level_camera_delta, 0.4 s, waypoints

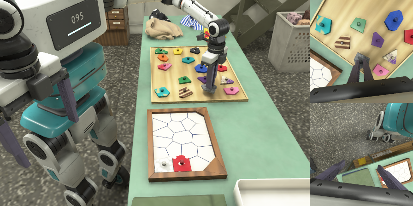R -229 376 348, 0 100 0, 46 0 89, 128. L 235 624 879, 0 100 0, 66 0 75, 13. Base. Camera 687, -1 64 77, 100 2 0

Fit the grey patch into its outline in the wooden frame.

R500500500 L475474404501461500487 B500500500
